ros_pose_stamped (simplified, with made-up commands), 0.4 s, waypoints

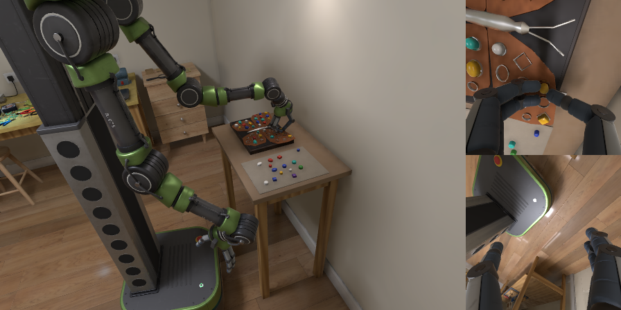R 257 -248 631, -29 8 -95, 73 -63 -28, 126, tips 0 -75 146, 12 74 147, -12 74 147. L 640 241 814, -7 -2 -100, 95 31 -7, 7, tips 0 13 129, 12 -12 131, -12 -11 130. Base. Camera 329 -868 1505, 5 81 -58, 99 -12 -9
right_pose: {position: {x: 0.2572, y: -0.2479, z: 0.6313}, orientation: {x: -0.894, y: -0.420, z: 0.116, w: 0.101}}
right_gripper: {position: 0.1261}
right_thumb: {thumb_x: 0.0000, thumb_y: -0.0748, thumb_z: 0.1456}
right_index: {index_x: 0.0115, index_y: 0.0736, index_z: 0.1467}
right_middle: {middle_x: -0.0115, middle_y: 0.0736, middle_z: 0.1467}
left_pose: {position: {x: 0.6397, y: 0.2408, z: 0.8144}, orientation: {x: -0.586, y: -0.809, z: 0.026, w: 0.023}}
left_gripper: {position: 0.0068}
left_thumb: {thumb_x: 0.0000, thumb_y: 0.0126, thumb_z: 0.1289}
left_index: {index_x: 0.0115, index_y: -0.0121, index_z: 0.1307}
left_middle: {middle_x: -0.0115, middle_y: -0.0105, middle_z: 0.1304}
base: {forward: 0.0000, left: 0.0000, turn_left: 0.000}

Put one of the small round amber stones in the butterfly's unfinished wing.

right_pose: {position: {x: 0.2571, y: -0.2478, z: 0.6316}, orientation: {x: -0.894, y: -0.422, z: 0.114, w: 0.101}}
left_pose: {position: {x: 0.6396, y: 0.2402, z: 0.8088}, orientation: {x: -0.586, y: -0.809, z: 0.028, w: 0.018}}
left_gripper: {position: 0.0050}
left_thumb: {thumb_x: 0.0000, thumb_y: 0.0117, thumb_z: 0.1285}
left_index: {index_x: 0.0115, index_y: -0.0111, index_z: 0.1303}
left_middle: {middle_x: -0.0115, middle_y: -0.0109, middle_z: 0.1303}
base: {forward: -0.0001, left: -0.0004, turn_left: 0.000}
